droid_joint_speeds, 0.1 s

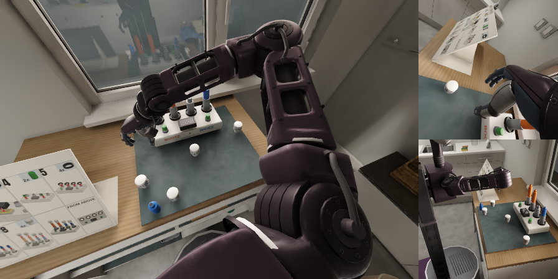R joints 112 44 -115 119 78 -41 32, 482 -54 217, 1 0 -100, 64 77 1, 53, tips 13 6 104, 20 72 105, 5 72 105, -9 34 55, -18 33 50. Torso joints 658. Base. Head -37 51. Camera 132 -57 593, 49 -37 -79, -60 -80 0

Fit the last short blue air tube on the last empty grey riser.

[-0.23, -0.05, 0.02, 0.33, -0.12, 0.16, -0.24, 0.34, 0.000, 0.000, 0.000, 0.000, 0.000, 0.000, 0.000, 0.000, 0.000, 0.000, 0.000, 0.000, 0.000, 0.000, 0.000, 0.000, 0.000, 0.000, 0.00, 0.00, 0.00]
